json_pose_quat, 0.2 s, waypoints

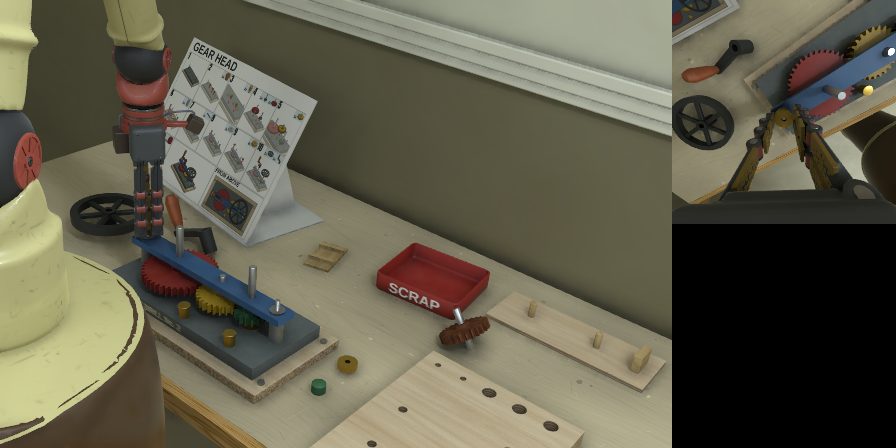R 482 215 126, 0 0 -100, -60 -80 0, 30. Base. Camera -412 -665 823, 76 44 -48, 54 -84 8
{"arm": {"position": [0.482, 0.215, 0.126], "rotation": [0.001, 0.948, -0.319, -0.002], "gripper": 0.030}, "base": [0.000, 0.000, 0.000]}

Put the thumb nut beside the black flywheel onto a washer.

{"arm": {"position": [0.481, 0.213, 0.123], "rotation": [0.001, 0.947, -0.322, 0.000], "gripper": 0.022}}
